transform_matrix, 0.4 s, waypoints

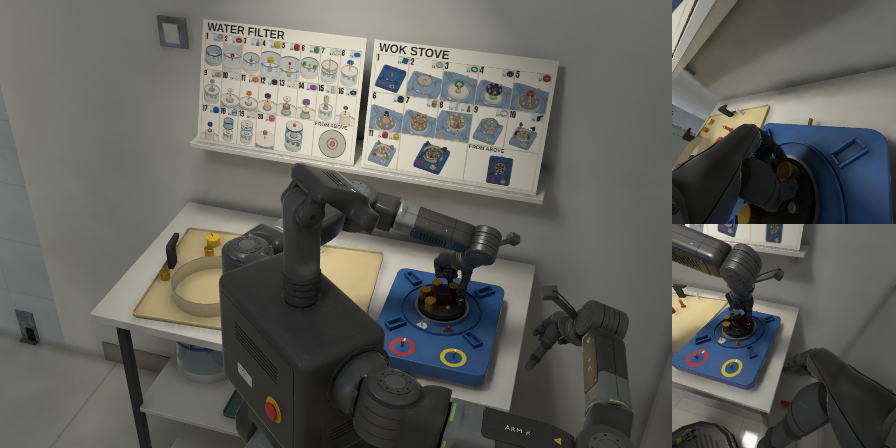R 478 -138 200, -35 36 -86, 83 55 -11, 96, tips 15 -12 123, 21 106 124, 4 106 125, -13 107 122, -28 104 102. L 573 198 101, 0 0 -100, -14 -99 0, 12, tips 15 -29 124, 16 -67 125, 7 -45 64, -10 -43 57, -22 -41 52. Base. Camera -543 -887 1309, 48 68 -56, 82 -57 0
right matrix: -0.438 0.826 -0.355 0.478 0.753 0.552 0.357 -0.138 0.491 -0.111 -0.864 0.200; gripper: 0.096; thumb: 0.015 -0.012 0.123; index: 0.021 0.106 0.124; middle: 0.004 0.106 0.125; ring: -0.013 0.107 0.122; little: -0.028 0.104 0.102
left matrix: 0.990 -0.140 0.004 0.573 -0.140 -0.990 0.001 0.198 0.004 -0.002 -1.000 0.101; gripper: 0.012; thumb: 0.015 -0.029 0.124; index: 0.016 -0.067 0.125; middle: 0.007 -0.045 0.064; ring: -0.010 -0.043 0.057; little: -0.022 -0.041 0.052
base: 0.000 0.000 0.000

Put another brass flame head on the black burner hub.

right matrix: -0.435 0.828 -0.355 0.478 0.756 0.550 0.355 -0.137 0.488 -0.114 -0.865 0.200
left matrix: 0.990 -0.140 0.009 0.573 -0.140 -0.990 0.007 0.198 0.008 -0.008 -1.000 0.107; gripper: 0.021; thumb: 0.015 -0.022 0.124; index: 0.016 -0.072 0.125; middle: 0.007 -0.044 0.067; ring: -0.010 -0.042 0.059
